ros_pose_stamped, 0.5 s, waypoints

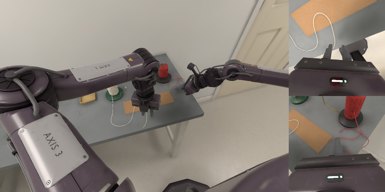R 605 -57 851, 51 49 -71, 69 -72 0, 0. L 466 145 889, 0 0 -100, -46 -89 1, 30. Base. Camera 123 195 1425, 64 -8 -76, -21 -97 -7
right_pose: {position: {x: 0.6050, y: -0.0571, z: 0.8512}, orientation: {x: -0.857, y: -0.343, z: -0.355, w: 0.144}}
right_gripper: {position: 0.0000}
left_pose: {position: {x: 0.4656, y: 0.1451, z: 0.8885}, orientation: {x: 0.972, y: -0.234, z: -0.002, w: 0.002}}
left_gripper: {position: 0.0300}
base: {forward: 0.0000, left: 0.0000, turn_left: 0.000}

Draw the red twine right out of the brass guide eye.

right_pose: {position: {x: 0.5709, y: 0.0094, z: 0.8561}, orientation: {x: -0.807, y: -0.450, z: -0.333, w: 0.188}}
right_gripper: {position: 0.0010}
left_pose: {position: {x: 0.4654, y: 0.1453, z: 0.8885}, orientation: {x: 0.972, y: -0.234, z: -0.002, w: 0.002}}
base: {forward: -0.0002, left: -0.0005, turn_left: 0.000}
